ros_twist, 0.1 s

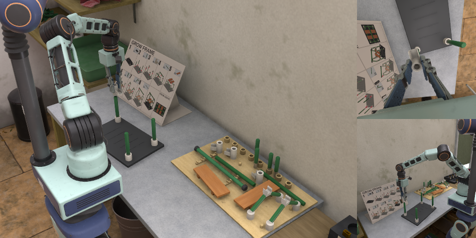R 370 445 1050, 0 -1 -100, -99 -15 0, 25. Base. Camera -367 -1116 2012, 47 68 -56, 82 -57 -1

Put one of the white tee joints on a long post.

twist: {linear: {x: -0.014, y: -0.006, z: -0.070}, angular: {x: 0.01, y: 0.00, z: 0.07}}
gripper: {position: 0.000}
cmd_vel: {linear: {x: 0.000, y: 0.000}, angular: {z: 0.00}}
